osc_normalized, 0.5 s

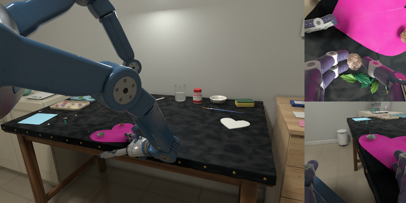R 403 171 21, -58 79 -21, 80 60 2, 126, tips 0 -75 146, 12 74 147, -12 74 146. L 521 272 70, 1 -1 -100, -5 100 -1, 22, tips 0 20 145, 12 -19 146, -12 -19 146. Camera 288 -565 425, 33 89 -30, 93 -36 -5

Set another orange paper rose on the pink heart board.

[0.000, 0.000, 0.000, 0.000, 0.000, 0.000, -1.00, 0.000, 0.000, 0.000, 0.000, 0.000, 0.000, 0.000, 0.000, 0.000, -0.162, 0.125, -0.025, -0.002, 0.005, -0.145, 0.70, 0.000, 0.000, 0.000, 0.000, 0.000, 0.000, 0.000, 0.000, 0.000]
